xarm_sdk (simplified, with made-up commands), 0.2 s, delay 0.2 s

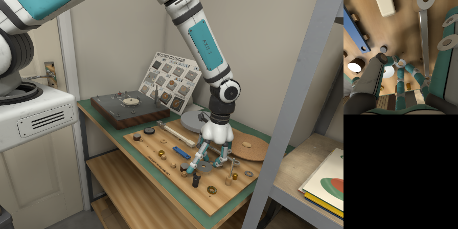R 435 -412 24, 0 -2 -100, 1 -100 2, 23, tips 0 -19 147, 113 -36 129, 11 16 147, -11 16 147, -111 -36 131. Base. Camera -137 -542 436, 81 43 -41, 50 -86 8
arm.set_servo_cartesian([434.9, -411.6, 24.2, 179.1, 0.0, 0.4])
arm.set_gripper_position(121)
arm.move_thumb(0.0, -18.6, 146.9)
arm.move_index(112.8, -36.5, 129.0)
arm.move_middle(11.4, 15.8, 146.9)
arm.move_ring(-11.3, 16.0, 146.8)
arm.move_little(-110.7, -35.8, 131.3)
base.move(0.0, 0.0, 0.0)

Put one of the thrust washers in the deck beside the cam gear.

arm.set_servo_cartesian([434.4, -412.7, 20.3, 178.8, 0.1, 0.4])
arm.set_gripper_position(62)
arm.move_thumb(0.0, -11.8, 144.7)
arm.move_index(111.4, -36.0, 130.4)
arm.move_middle(8.0, 10.5, 145.0)
arm.move_ring(-7.9, 10.6, 145.0)
arm.move_little(-112.6, -36.7, 129.4)
base.move(0.1, 0.0, 0.0)
